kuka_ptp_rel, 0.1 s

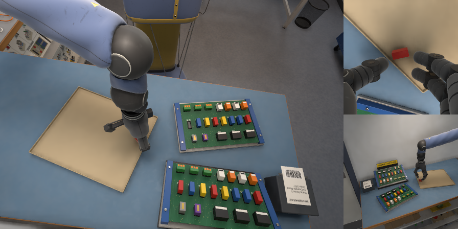R joints 113 31 -115 102 -73 16 -38, 777 -149 65, 0 0 -100, -96 -29 0, 39, tips 0 -31 177, 15 30 178, -15 30 178. Torso joints 593. Camera 986 -111 657, -42 13 -90, 12 99 9

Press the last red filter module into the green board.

GRIP(38.5)
